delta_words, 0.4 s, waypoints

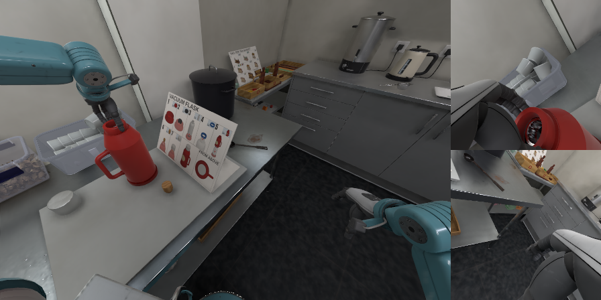R 347 452 202, 0 100 0, 25 0 97, 96, tips 15 -12 123, 21 106 124, 4 106 125. L -374 289 438, 0 100 0, 83 0 -56, 60, tips 16 -9 124, 21 -84 125, 4 -85 125. Base. Head 14 43. Camera 574, 0 68 73, 100 0 0

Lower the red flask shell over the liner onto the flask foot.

R right 0 tipaway 0 L left 1 down 2 near 1 cw 50 close 15t503460490i499528495m501515497 B500500500
